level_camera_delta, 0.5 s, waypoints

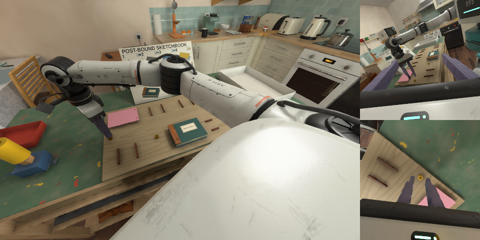R -311 398 312, 0 100 0, -78 0 62, 32. L -399 209 45, 74 7 67, 63 27 -73, 128. Base. Head -45 46. Camera 460, 0 72 69, 100 0 0

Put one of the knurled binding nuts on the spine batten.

R500535502500500500500 L500500500500500500500 B500500500 E501500
